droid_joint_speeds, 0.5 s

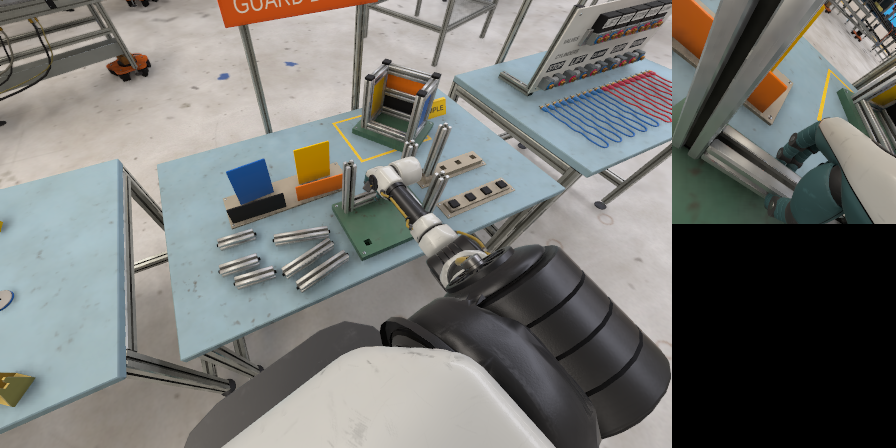R joints 13 33 69 32 -47 -3, 489 -508 57, 2 -3 -100, 99 -16 2, 22, tips 15 26 124, 23 62 125, 6 62 125, -10 43 56, -22 41 51. Torso joints 455. Base. Head -35 55. Camera 51 -47 766, 47 -33 -82, -57 -82 0

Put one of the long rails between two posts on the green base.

[0.02, -0.03, -0.08, 0.00, 0.05, -0.05, 0.93, 0.000, 0.000, 0.000, 0.000, 0.000, 0.000, 0.000, 0.000, 0.000, 0.000, 0.000, 0.000, 0.000, 0.000, 0.000, 0.000, 0.000, 0.000, 0.000, 0.00, 0.00]
